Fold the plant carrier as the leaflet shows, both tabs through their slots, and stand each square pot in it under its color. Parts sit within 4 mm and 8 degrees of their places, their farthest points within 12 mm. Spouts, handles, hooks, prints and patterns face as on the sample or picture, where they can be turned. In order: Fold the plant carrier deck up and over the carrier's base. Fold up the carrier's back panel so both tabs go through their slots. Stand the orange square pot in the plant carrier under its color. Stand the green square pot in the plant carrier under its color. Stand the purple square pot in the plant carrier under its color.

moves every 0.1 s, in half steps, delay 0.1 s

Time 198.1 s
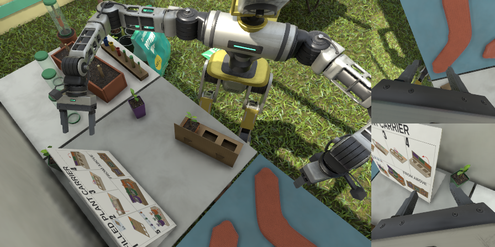C559 R410674349494573432400500509080e430638457 L597679308500600500404500472070e653643351

R477500536500508500500 B500500517
R479500536500508500500 L498500498500502500500 B500500516
R479500536500506500500 L496500498 B499500515
R479500534500506500500 L496500498 B499500515
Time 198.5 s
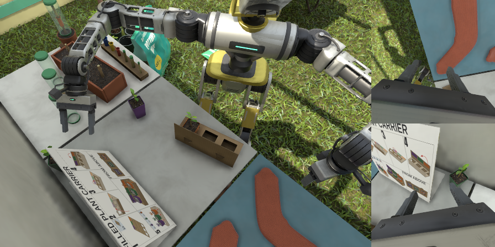C559 R410674349493573432400500510080e430638457 L603679310500600500405500468070e657643356

R481500530500506498500 L496500498 B500500513
R483500528500506498500 L494500498 B500500512
R483500528502506500500 L494500498500502500500 B500500511
R485500526 L496500500 B500500510
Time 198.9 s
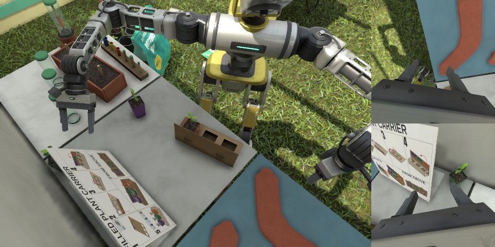C559 R410674350493573432401500510080e431638457 L607679312500600500407500464070e659643359

R486500522500504500500e504504518 L496500500 B500500508
R488502520500504500500e504506518 L494500498 B500500507
R490500518500504500500e502504516 L494500498500502500500 B500500506
R492498516e502502512 L496500498 B500500505
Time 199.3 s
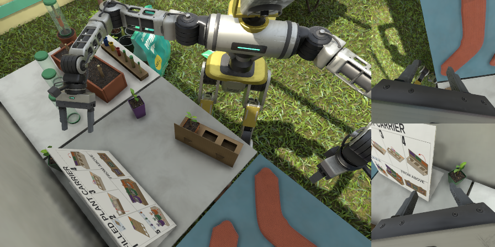C559 R409674351493573432401500511080e431638458 L609679313500600500407500463070e660643360

R492500512500502500500 L496500498 B500500504
R494502510500502500500 L494500498
R494500508500502500500 L494500498500502500500
R496500508500502500500 L494500498
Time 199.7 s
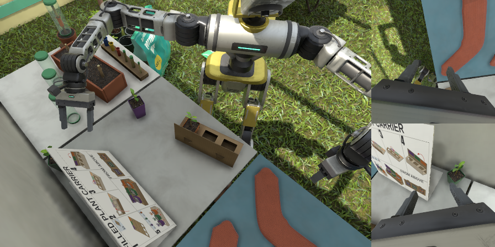C559 R408674352492573432401500511080e432639459 L609679313500600500407500463070e660643360

R498500506
hold
hold
R488506496500498500500 L500500500
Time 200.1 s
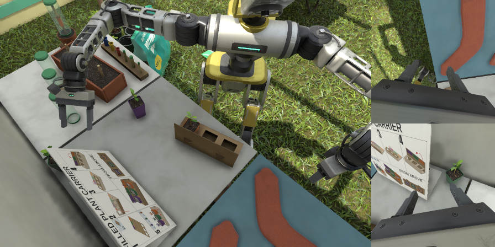C559 R408674353492573432401500512080e432639460 L608679312500600500407500464070e659643360

R472512491502496500500
R448520485502494500500
R430528481502492500500
R420534478504490500500
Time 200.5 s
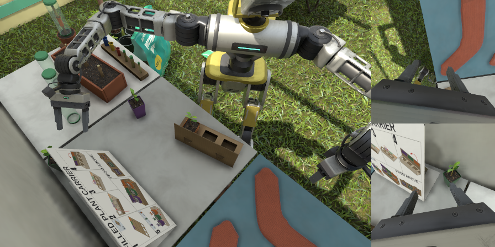C559 R400677351494574433400500509080e430639453 L608679312500600500407500464070e659643360

R422536476504490500500
R436532477502492500500
R454530481
R476524488500498502500
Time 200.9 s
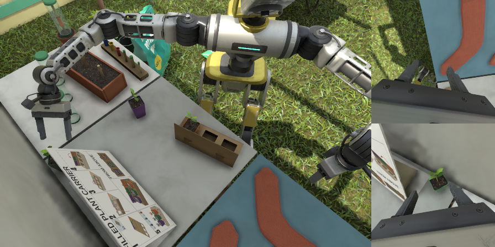C559 R384685346499575434400501502080e428639439 L608679312500600500407500464070e659643360

R492516492
R498508498
hold
hold
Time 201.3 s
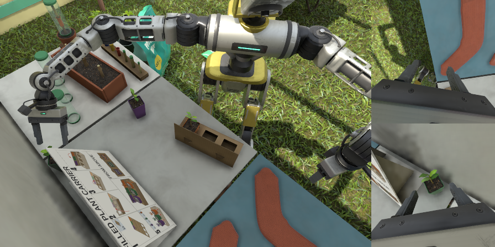C559 R383688345499575434400500501080e428640438 L608679312500600500407500464070e659643360

R500512494
R500526484
R501542474
R499554468
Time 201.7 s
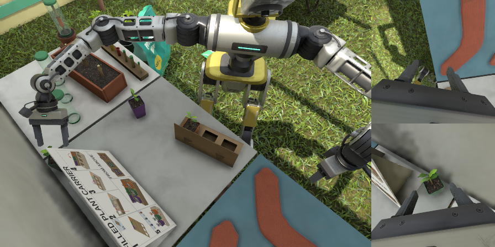C559 R383691343499575434400500501080e428641434 L608679312500600500407500464070e659643360

R499554468
R499548472
R500534480
R500518486500500500500
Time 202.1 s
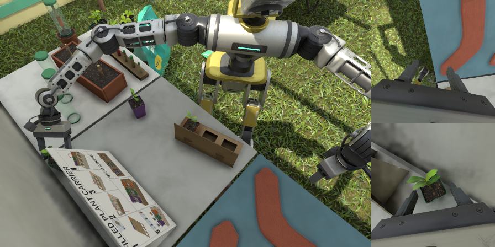C559 R383702336499575434400500501080e429644426 L608679312500600500407500464070e659643360

R500506494
R500502498
hold
R500500500
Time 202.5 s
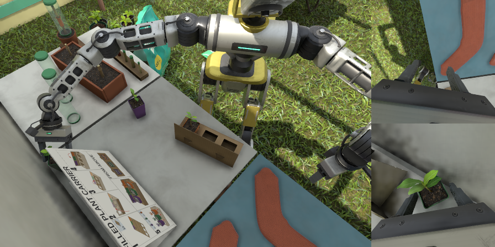C559 R383704335499575434400500501080e429645424 L608679312500600500407500464070e659643360

R500500500500500500495
hold
R500500500500500500495
hold
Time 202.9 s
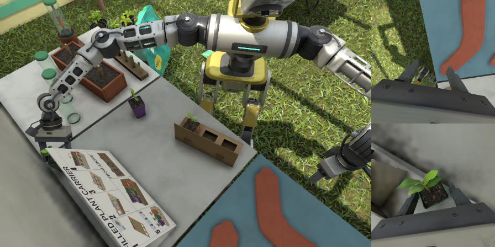C559 R383704335499575434400500501070e429645424 L608679312500600500407500464070e659643360

R500500500500498500495
hold
R500500500500500500495
hold
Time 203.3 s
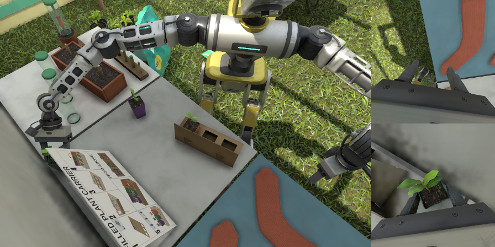C559 R383704335499575434400500501060e429645424 L608679312500600500407500464070e659643360

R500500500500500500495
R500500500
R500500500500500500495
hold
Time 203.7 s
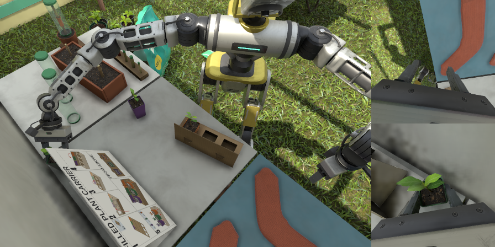C559 R383704335499575434400500501055e429645424 L608679312500600500407500464070e659643360

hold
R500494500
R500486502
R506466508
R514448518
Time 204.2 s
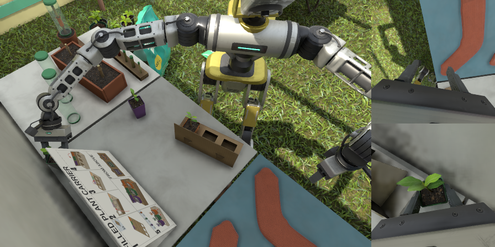C559 R383702335499575434400500501055e429643426 L608679312500600500407500464070e659643360

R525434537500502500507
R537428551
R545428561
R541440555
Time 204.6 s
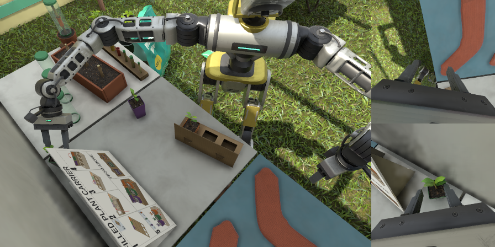C559 R389687344498575434400499502052e429639443 L608679312500600500407500464070e659643360

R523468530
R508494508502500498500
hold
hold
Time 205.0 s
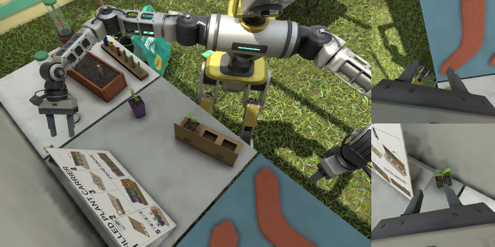C559 R394682349499576435400500502052e429639448 L608679312500600500407500464070e659643360

R498502500500500500520
R488510496
R476520490500502500500
R466536479
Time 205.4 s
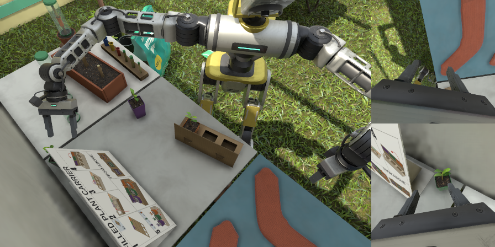C559 R392683349498576435400500502072e429639446 L608679312500600500407500464070e659643360

R463548473500502500500
R471558469500502500500
R485560468
R495558468
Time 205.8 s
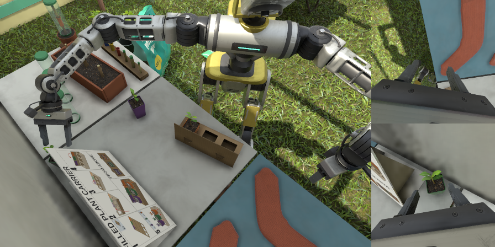C559 R386694343498576435400500504072e428641436 L608679312500600500407500464070e659643360

R499550472
R498534480
R498520486
hold
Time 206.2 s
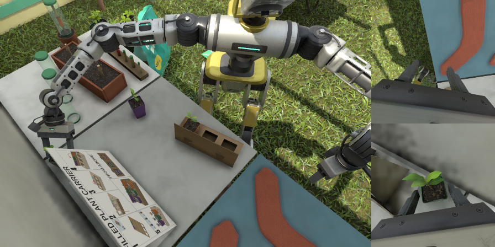C559 R385703338498576435400500504072e429643429 L608679312500600500407500464070e659643360

hold
hold
R500500500500502500479
R500500500
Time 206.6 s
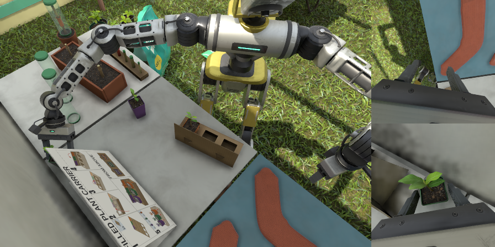C559 R385703337497576435400500504067e429644429 L608679312500600500407500464070e659643360

R500500500500500500500
hold
R500500500500500500495
hold
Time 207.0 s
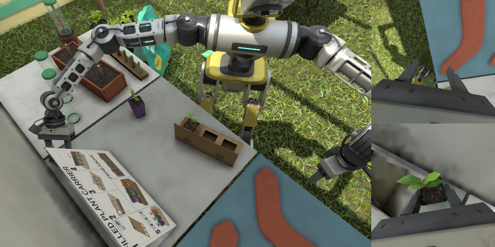C559 R385703337497576435400500505054e429644429 L608679312500600500407500464070e659643360

R500498500
R500492500
R502482502
R508464508
R516446518
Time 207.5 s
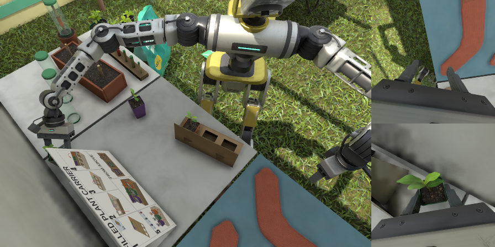C559 R386700338497576435400500505054e428642431 L608679312500600500407500464070e659643360

R525432537
R535426553
R543426561
R549430559500502500500
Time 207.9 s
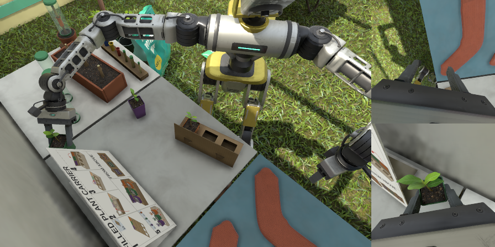C559 R392685348497576435400500505054e429639447 L608679312500600500407500464070e659643360

R561436549
R575442537500502498500e515500562
R588450522500502498500e513502546
R596458510500504500500e509502530
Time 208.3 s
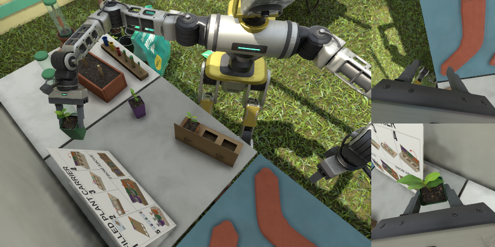C559 R407672356495575435400500507054e432638460 L608679312500600500407500464070e659644360

R600466494
R602472484500502498500
R602476476500502498500
R603478472500504498500
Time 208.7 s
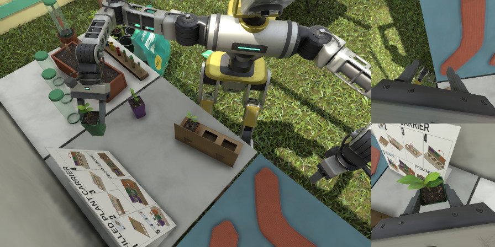C559 R429666353493575435400500510054e432637460 L608679312500600500407500464070e659643360

R605480470
R605480472500504500500
R603482472
R603486472500504500500
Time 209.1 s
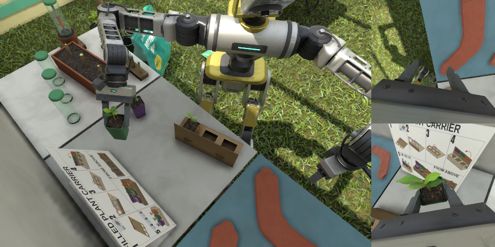C559 R451662347491575435401499512054e429637448 L608679312500600500407500464070e659643360

R605488474500504498500
R605488474
R605488474500502500500e508490390
R605488472500504500500e518482380
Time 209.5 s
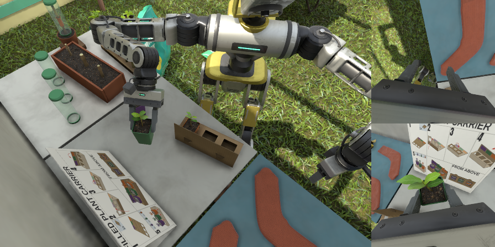C559 R473659341490576435401500515054e429637426 L608679312500600500407500464070e659643360

R605492472e532482377
R603498470500504498500e542488379
R603504468e554488383
R605506468500502500500e566484387
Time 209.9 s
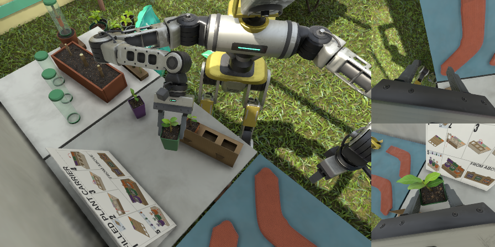C559 R498659334489576436402500518054e437633400 L608679312500600500407500464070e659643360

R603508468498502500500
R603510466498502500500
R603512466500502500500
R605510468500502500500
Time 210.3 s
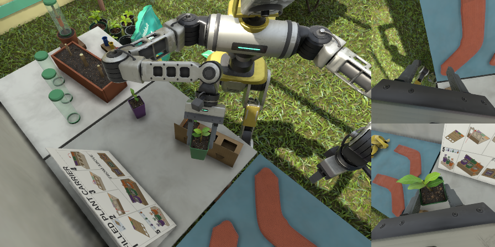C559 R519661327487575436402500520054e454631379 L608679312500600500407500464070e659643360

R603510468500502500500
R601510468500502500500
R599510468500502498500
R591510472500502498500
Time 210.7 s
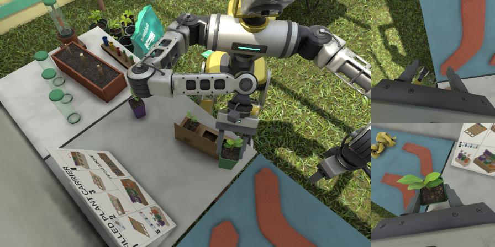C559 R541663320486576436402500522054e475631367 L608679312500600500407500464070e659643360

R568506477
R544504485498500500500
R522502494
hold
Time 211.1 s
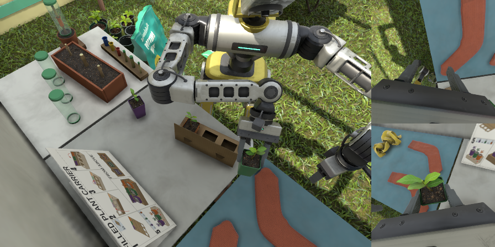C559 R549664317485575436403500522054e486631363 L608679312500600500407500464070e659643360

R500498500500500500500
hold
B499500499
B492500490
B479500474
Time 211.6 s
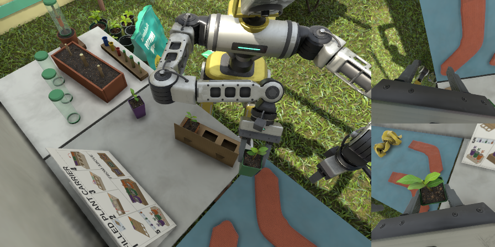C559 R548664318485575436403500523054e486631365 L607680313500600500406500465070e659643360

R498498504 L498498502 B464501456
L496496504 B453502443
R498498502 B448503437
R498500500500502500500 B448503437
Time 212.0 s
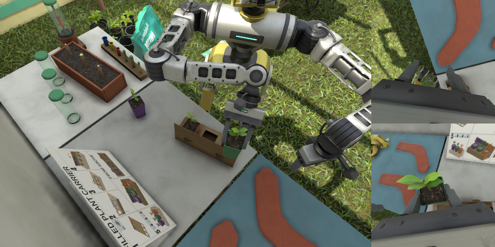C559 R533664339475575439407500538054e479631395 L591679325500600500402500479070e649643363

B453503442
B463502454
R502500498 B478501471
hold
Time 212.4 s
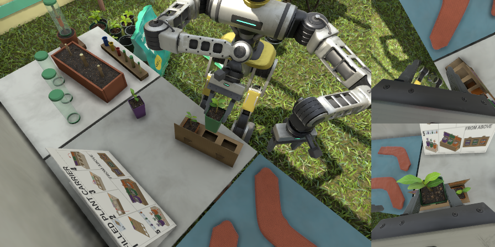C559 R524664360467575443414500551054e478631422 L579679338500600500400500493070e642643367

R502502496 L502504496
hold
hold
hold
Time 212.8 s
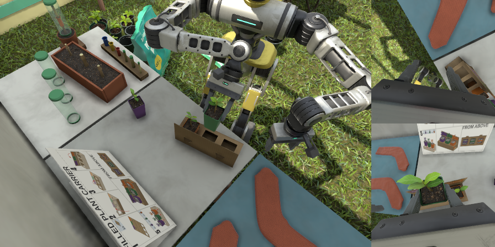C559 R524664359467575443414500551054e478631422 L579679337500600500400500493070e642643367

R500500500500498500500
hold
hold
R500512500
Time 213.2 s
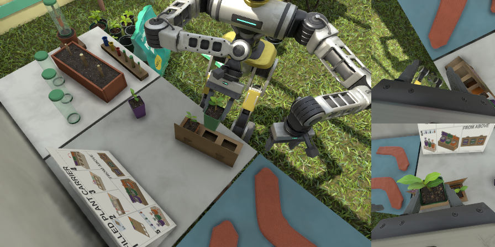C559 R524664359467575443414500550054e478631422 L579680337500600500400500493070e642643367

R500528500
R498552500500498500500
R498570500
R498580500500498500500
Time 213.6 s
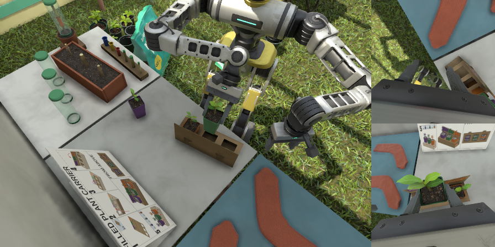C559 R523674359467575443413500550054e477637422 L579680337500600500400500493070e642643367

R498580500
R498576500
R500570500
R502562500
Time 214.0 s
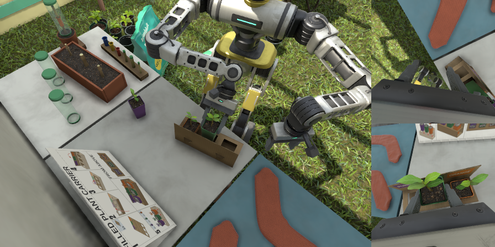C559 R523691359468575443413500549054e476645423 L579680337500600500400500493070e642643367

R502556500
R500548500
R500538500
R500524500
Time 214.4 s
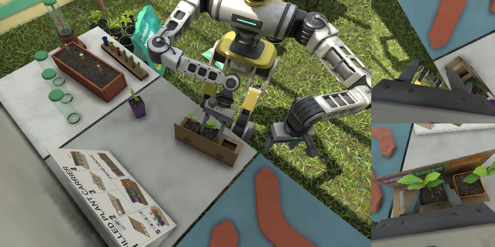C559 R523702359468575443413500549054e477651423 L579680337500600500400500493070e642643367

R500514502
hold
hold
hold
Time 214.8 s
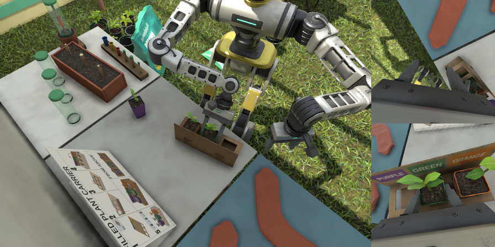C559 R523703359468575443413500549054e477652423 L579680337500600500400500493070e642643367

R500500500500500500516
hold
hold
hold
R502494504
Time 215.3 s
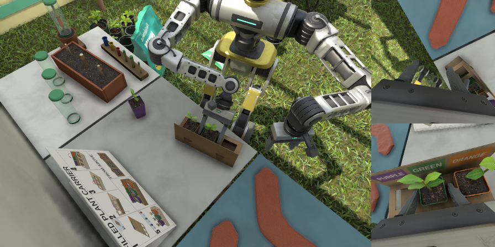C559 R523703359468575443413500549070e477652423 L579680337500600500400500493070e642643367

R506484512
R510468524
R513454538
R505452554500504500500
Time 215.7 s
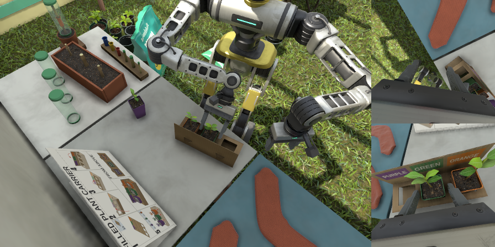C559 R525697364468575443413500549070e476649423 L579680337500600500400500493070e642643367

R485458568500508502500e476460510
R461470573498512502500e462448519
R438482577498516502500e455444529
R423492574500520502500e445442541
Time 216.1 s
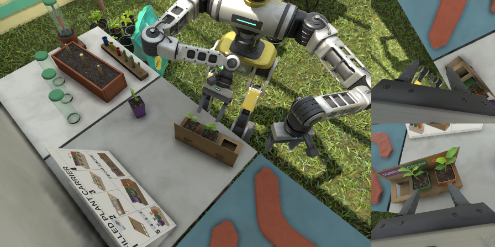C559 R518690379463574444417500556070e469640427 L579680337500600500400500493070e642644367

R413492566500520502500e443450551
R405494560500520502500e439470563
R401494554500522502500e439486571
R399492550498522502500e438490581
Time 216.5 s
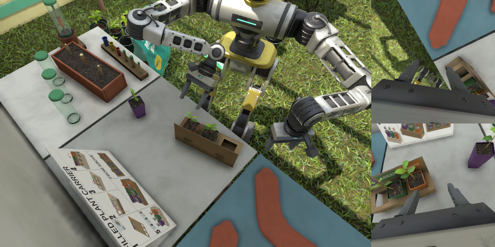C559 R499688392454573450426500567070e457633440 L579680337500600500400500493070e642643367

R399492548498520502500
R397490544498520504500
R397490536498520504500
R397494526498518502500
